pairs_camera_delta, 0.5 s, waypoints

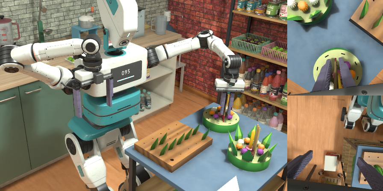R -188 49 1297, -3 89 46, 75 -28 60, 128. L 394 80 1628, -3 90 44, -100 -4 0, 22. Base. Camera 1752, 3 -89 -46

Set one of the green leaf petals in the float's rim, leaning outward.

R: position x=+0 y=+0 z=+0 | L: position x=+2 y=-51 z=-42 rotation rx=+0.0 ry=+0.7 rz=+0.9 | base forward=+0 left=+0 turn_left=+0.0
